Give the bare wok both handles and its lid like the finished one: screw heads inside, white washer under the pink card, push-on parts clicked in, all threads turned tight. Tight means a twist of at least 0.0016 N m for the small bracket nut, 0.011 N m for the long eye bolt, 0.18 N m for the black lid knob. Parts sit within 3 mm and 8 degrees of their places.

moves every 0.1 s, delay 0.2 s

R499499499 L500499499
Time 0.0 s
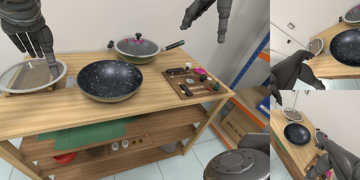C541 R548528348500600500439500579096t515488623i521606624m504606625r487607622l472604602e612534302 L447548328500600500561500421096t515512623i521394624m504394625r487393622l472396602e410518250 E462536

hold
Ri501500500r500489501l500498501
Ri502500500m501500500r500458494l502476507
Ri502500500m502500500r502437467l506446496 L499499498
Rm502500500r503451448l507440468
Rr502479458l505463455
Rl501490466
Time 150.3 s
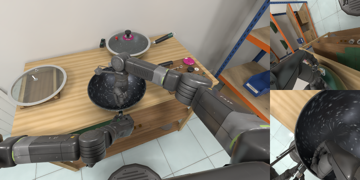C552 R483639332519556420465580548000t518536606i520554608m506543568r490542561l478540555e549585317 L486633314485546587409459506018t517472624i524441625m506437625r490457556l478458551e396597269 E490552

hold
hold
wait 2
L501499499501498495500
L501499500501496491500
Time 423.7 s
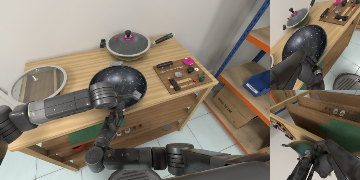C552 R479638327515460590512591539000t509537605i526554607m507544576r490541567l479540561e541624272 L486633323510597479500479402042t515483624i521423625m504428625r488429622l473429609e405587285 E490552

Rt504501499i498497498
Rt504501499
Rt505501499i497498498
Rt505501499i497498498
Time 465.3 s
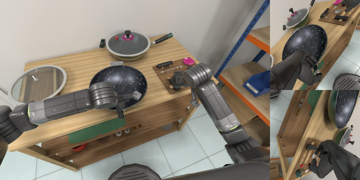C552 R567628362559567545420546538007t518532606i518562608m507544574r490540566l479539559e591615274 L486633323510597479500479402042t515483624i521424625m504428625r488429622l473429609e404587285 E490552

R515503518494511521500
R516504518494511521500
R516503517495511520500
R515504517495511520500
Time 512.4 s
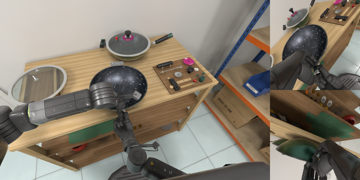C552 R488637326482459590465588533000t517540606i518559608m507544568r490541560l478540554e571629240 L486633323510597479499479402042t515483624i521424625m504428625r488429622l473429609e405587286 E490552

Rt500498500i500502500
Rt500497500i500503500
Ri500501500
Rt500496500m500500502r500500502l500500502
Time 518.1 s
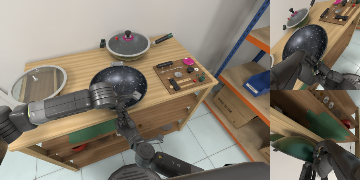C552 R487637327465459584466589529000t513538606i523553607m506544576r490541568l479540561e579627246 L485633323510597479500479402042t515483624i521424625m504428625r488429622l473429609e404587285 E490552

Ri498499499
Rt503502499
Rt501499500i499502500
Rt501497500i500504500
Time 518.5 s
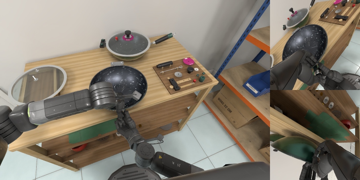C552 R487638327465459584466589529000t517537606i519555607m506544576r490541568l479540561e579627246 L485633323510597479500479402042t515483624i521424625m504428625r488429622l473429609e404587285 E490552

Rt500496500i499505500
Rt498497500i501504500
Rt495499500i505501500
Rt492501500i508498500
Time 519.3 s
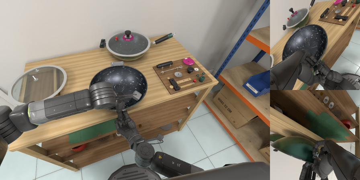C552 R487637327465459584466589530002t510534606i527557607m506544576r490541568l479540561e579627246 L485633323510597479500479402042t515483624i521424625m504428625r488429622l473429609e404587285 E490552

Rt503506499i497495499
Rt503504499
Rt502502499i498499499
Rt502502499
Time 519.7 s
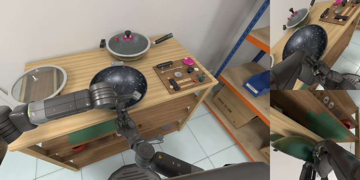C552 R487637327465459584466589529000t512538606i524552607m506544576r490541568l479540561e579627246 L485633323510597479500479402042t515483624i521424625m504428625r488428622l473429609e404587285 E490552

Rt503501499i498500499
Rt503501499i497500499
Rt504501499
Ri497499499
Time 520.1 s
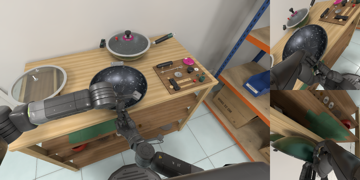C552 R487637327465459584466589529000t514538606i522553607m506544576r490541568l479540561e579627246 L485633323510597479500479402042t515483624i521424625m504428625r488428622l473429609e404587285 E490552

Rt503502498
Rt502502499
Rt501500499i500500499
Rt500498500i500503500
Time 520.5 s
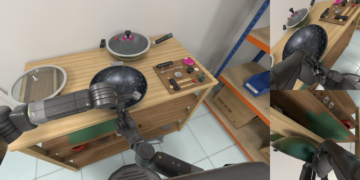C552 R487638327465459584466589529000t518537605i519555607m506544576r490541568l479540561e579627246 L485633323510597479500479402042t515483624i521424625m504428625r488429622l473429609e404587285 E490552

Rt500496500i499505500
hold
Ri500503500
Rt499499500
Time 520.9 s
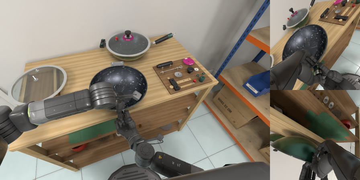C552 R487637327465459584466589529002t518534605i518559607m506544576r490541568l479540561e579627246 L485633323510597479500479402042t515483624i521424625m504428625r488429622l473429609e404587285 E490552

hold
Rt501500500
Rt500499501m500500499r500500499
Ri499501501m500499498r500499498l500499499
Rt499499501
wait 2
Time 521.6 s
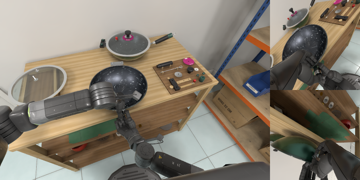C552 R487637327465459584466589529005t518532606i518561608m506544575r490540567l479540560e579627246 L486633323510597479500479402042t515483624i521424625m504428625r488429622l473429609e405587285 E490552

Rt500502500i501498500
Rt500505500i501495500
hold
Ri500495500
Rt500497500i500495500
Rt500498499i500499499l500500499
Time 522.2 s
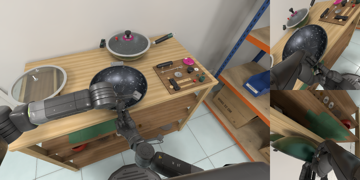C552 R487637327465459584466589529000t518536606i519557608m506543574r490540566l478539560e579627246 L486633323510597479500479402042t515483624i521424625m504428625r488429622l473429609e405587285 E490552

Rt500500498i500499498m500500498r500501498l501500498
Rt500503499i500498498m500500497r500500497l501500497
Rm500500497r500500497
Rm500500497r500500497l500500498
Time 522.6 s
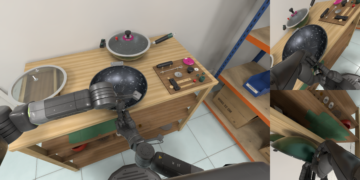C552 R487637327465459584466589529000t518534606i519556608m506543574r490540565l479539559e579627246 L486633323510597479500479402042t515483624i521424625m504428625r488429622l473429609e405587285 E490552

Rr500501498l500501498
Rm500500498
Rr500501499
hold
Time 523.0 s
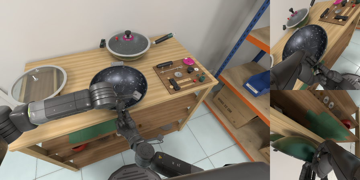C552 R487637327465459584466589530000t518536606i519556607m506543570r490540562l479540556e579627246 L486633323510597479500479402042t515483624i521424625m504428625r488429622l473429609e405587285 E490552

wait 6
Ri500500499m500500501r500500501l500500501
Rt500498500i500504500m500500502r500500502l500500502
Ri501504500m500500503r500500503
Rt497498500i504503500m500500503r500500503l500500502
Rt493500500i506500500m500500503l500500502
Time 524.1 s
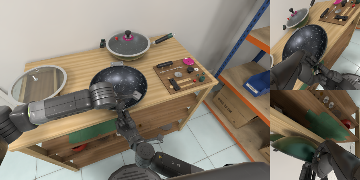C552 R487637327465459584466589530000t518535606i519557607m506543570r490541562l478540556e579627246 L486633323510597479500479402042t515483624i521424625m504428625r488429622l473429609e405587285 E490552

Rt491501500i507497500r500500502
Rt494502500i505496500m500501502l501500502
Rt497503500i501496500
Rt501505499i498495499r500500501
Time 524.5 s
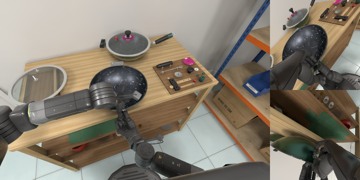C552 R487637327465459584466589530002t512534606i525559607m506543573r490541565l478540559e579627246 L486633323510597479500479402042t515483624i521424625m504428625r488429622l473429609e405587285 E490552

Rt502506499i496495499m500500501r500500501
Rt503504499r500500501
hold
Rt503502499i499499499m500500501r500500501l500500501
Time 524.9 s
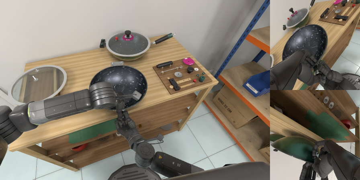C552 R487637327465459584466589529000t512538606i524552607m506544575r490541567l479540560e579627246 L485633323510597479500479402042t515483624i521424625m504428625r488429622l473429609e404587285 E490552

Ri498499499
Rt503501499i497500499
Rt503501499
Rt504501499i497499499
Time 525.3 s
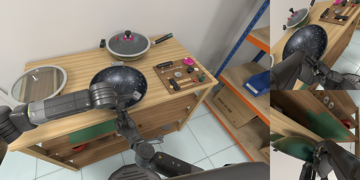C552 R487637327465459584466589529000t514538606i523553607m506544576r490541568l479540561e579627246 L485633323510597479500479402042t515483624i521424625m504428625r488429622l473429609e404587285 E490552

Rt504502499
hold
Rt501498500i500502500
Rt500497500i499505500
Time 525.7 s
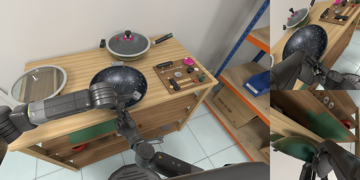C552 R487638327465459584466589529000t518537606i519555607m506544576r490541568l479540561e579627246 L485633323510597479500479402042t515483624i521424625m504428625r488429622l473429609e404587285 E490552

Rt500496500i499505500
Rt498498500i501503500
Rt494499500i505501500
Rt491501500i508498500
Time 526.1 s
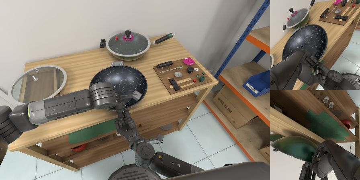C552 R487637327465459584466589529002t519534605i518559607m506544576r490541568l479540561e579627246 L486633323510597479500479402042t515483624i521424625m504428625r488429622l473429609e404587285 E490552

Rt491502500i507497500
Rt496503500i504496500
Rt499504500i499495499
Rt502506499i497494499
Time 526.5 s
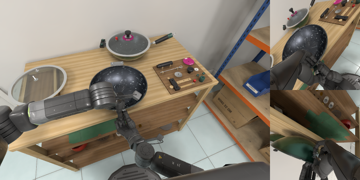C552 R487637327465459584466589530002t511534606i526558608m506544576r490541568l479540561e579627246 L486633323510597479500479402042t515483624i521424625m504428625r488429622l473429609e404587285 E490552

Rt503505499i496495499
hold
Rt502502499i498499499
Rt502501499
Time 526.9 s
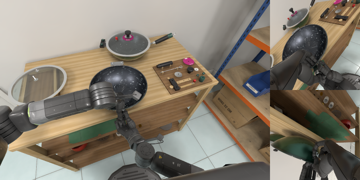C552 R487637327465459584466589529000t512538606i524552607m506544576r490541568l479540561e579627246 L485633323510597479500479402042t515483624i521424625m504428625r488429622l473429609e404587285 E490552

Rt503501499i498500499
Rt504501499i498500499
Rt504501499i497499499
Rt504502499
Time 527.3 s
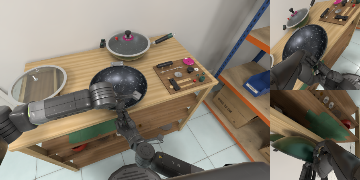C552 R487637327465459584466589529000t514538606i522553607m506544576r490541568l479540561e579627246 L485633323510597479500479402042t515483624i521424625m504428625r488429622l473429609e404587285 E490552

Ri499498499
hold
Rt501499500i500500499
Rt500497500i499504500
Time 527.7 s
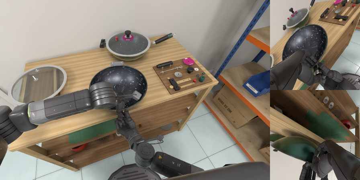C552 R487638327465459584466589529000t518537605i519554607m506544576r490541568l479540561e579627246 L485633323510597479500479402042t515483624i521424625m504428625r488429622l473429609e404587285 E490552

Rt500496500i499506500
hold
hold
Rt499499500
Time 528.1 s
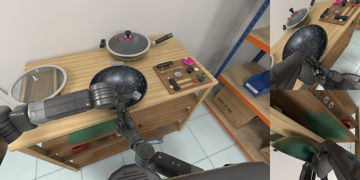C552 R487637327465459584466589529002t519535605i519558607m506544576r490541568l479540561e579627246 L485633323510597479500479402042t515483624i521424625m504428625r488429622l473429609e404587285 E490552

Ri501500500
Rt500500501i500501500
Rt500499501m500500499r500500499
Rt499499501m500500498l500499499
Rr500499499
hold
Rr500500499
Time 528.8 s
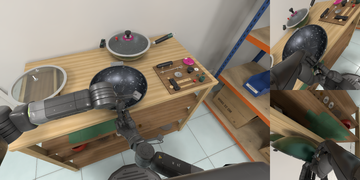C552 R487637327465459584466589529006t517532606i518561607m506544574r490540567l479539560e579627246 L486633323510597479500479402042t515483624i521424625m504428625r488429622l473429609e405587285 E490552

Rt500503500i500498500
Rt500505500i500496500
Ri500496500
Ri500496500
Rt500497500i500495500
Ri500498500
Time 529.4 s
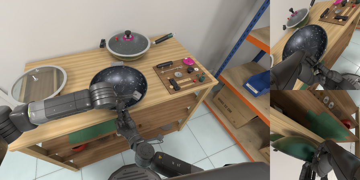C552 R487637327465459584466589530000t517536607i518558608m507544574r490540566l479539560e579627246 L486633323510597479500479402042t515483624i521424625m504428625r488429622l473429609e405587285 E490552

Rt500500499i500499499m500500499r500500499l500500499
Rm500500497r500500497l500500497
Rt500503499i500498499m500500497
Rm500500497r500500497l501500497
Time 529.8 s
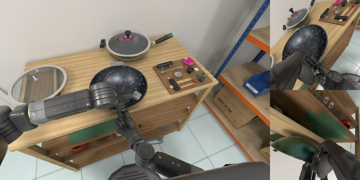C552 R487638327465459584466589529001t517534606i519556608m507544573r490540565l479539559e579627246 L486633323510597479500479402042t515483624i521424625m504428625r488429622l473429609e405587285 E490552

Rm500500497l501501498
Rr500501498
hold
Rl500500499
